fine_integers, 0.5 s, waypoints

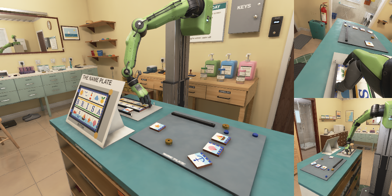R -28 -490 26, -6 33 -94, 97 -21 -14, 43, tips 15 7 124, 15 88 125, 6 44 74, -10 40 66. Base. Camera 612 -1150 367, -65 69 -32, 73 68 -3
-2815,-49024,2634,-22245,-17527,-2229,4330,1530,734,12414,1525,8764,12526,645,4364,7422,-1010,4036,6582,0,0,0

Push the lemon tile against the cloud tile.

-2396,-49181,4634,-21790,-17338,-3905,4248,1522,696,12415,1449,8480,12540,647,4381,7365,-1037,4048,6436,-27,0,-7
